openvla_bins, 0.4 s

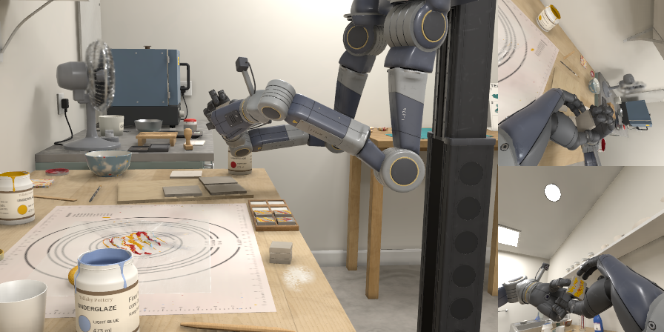R -58 -138 1412, 4 17 -98, -47 -87 -17, 50, tips 15 14 125, 24 79 126, 6 79 126, -10 40 66, -22 39 59. L -58 -134 1395, -5 -17 98, 88 -47 -4, 33, tips 15 -22 124, 24 -70 125, 6 -71 126, -10 -42 56, -22 -42 51. Base. Camera 1206, 0 -99 -17

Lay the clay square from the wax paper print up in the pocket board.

128 128 128 128 128 128 91 128 135 128 128 121 128 128 121 128 128 129 128 129 129 128 128 128 128 128 128 128 49 128 128 128 128 128 128 128 128 128 128 128 128 128 128 128 128 128 128
